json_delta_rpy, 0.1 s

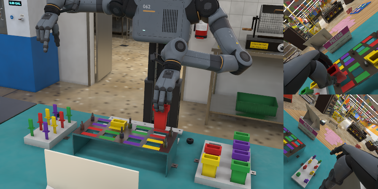R 463 -392 370, 0 0 -100, 100 0 0, 71, tips 17 -13 122, 29 105 124, 6 44 75, -13 40 67. L 563 103 212, 2 0 -100, -100 8 -2, 27, tips 17 -25 124, 25 -68 125, 6 -68 124, -13 -42 57. Base. Camera 1538 260 622, -91 -22 -35, -25 97 4

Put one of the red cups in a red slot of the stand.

{"left": {"position": {"x": -0.5, "y": 0.3, "z": -7.1}, "rotation": {"roll": 0.1, "pitch": 0.2, "yaw": -0.2}, "grip": 0.13}}
